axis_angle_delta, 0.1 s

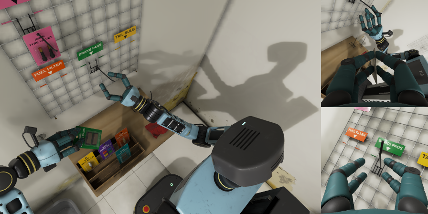R 574 46 1162, 81 41 42, 21 -87 44, 37, tips 19 -27 131, 19 27 131, -19 25 131, -19 -26 131. L 448 246 1167, 8 -94 -35, -70 -30 65, 0, tips 19 6 130, 19 -6 130, -19 -6 130, -19 6 130. Base. Camera 148 285 1818, 29 -42 -86, -66 -73 14

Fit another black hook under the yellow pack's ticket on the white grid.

right position: -2.9 -1.5 -3.5; rotation: 0.10 1.00 0.00 4.6; gripper: 3.6; thumb: 0.0 0.1 0.0; index: 0.0 -0.1 0.0; middle: 0.0 0.0 0.0; ring: 0.0 -0.1 0.0
left position: 0.9 -4.4 1.5; rotation: -0.01 -0.52 -0.85 4.7; thumb: 0.0 -1.5 -0.8; index: 0.0 2.1 -1.2; middle: 0.0 2.0 -1.1; ring: 0.0 -2.2 -1.4
base: 0.0 0.0 0.0
